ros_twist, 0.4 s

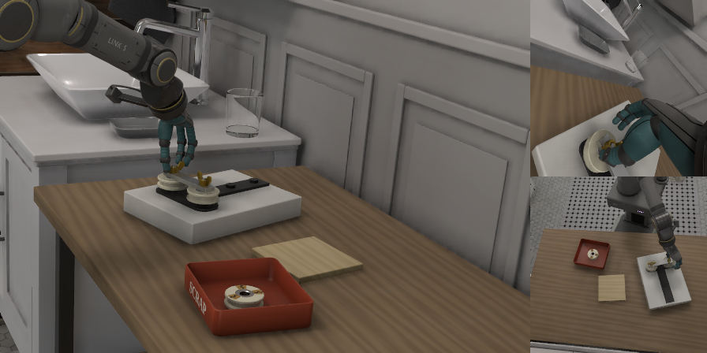R 473 365 942, 0 -1 -100, 61 80 -1, 39, tips 12 12 105, 20 64 105, 5 65 105. Base. Camera 318 -1103 1390, 20 93 -30, 98 -19 8

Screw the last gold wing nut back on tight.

twist: {linear: {x: -0.013, y: -0.024, z: 0.008}, angular: {x: 0.02, y: 0.02, z: 0.62}}
gripper: {position: 0.037}
thumb: {thumb_x: -0.002, thumb_y: 0.001, thumb_z: 0.000}
index: {index_x: 0.000, index_y: 0.000, index_z: 0.000}
middle: {middle_x: 0.000, middle_y: 0.000, middle_z: 0.000}
cmd_vel: {linear: {x: 0.000, y: 0.000}, angular: {z: 0.000}}
